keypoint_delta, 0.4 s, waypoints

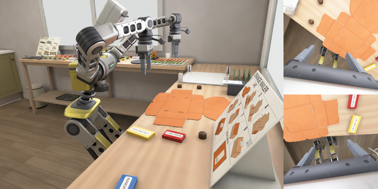R 13 211 972, 0 100 0, -25 0 -97, 102. L 200 193 1299, 0 100 0, 2 0 -100, 102. Base. Camera 466, -1 33 94, 100 4 0

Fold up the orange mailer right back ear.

R500500500507500400493500600 L495520507532501585469501414 B500500500
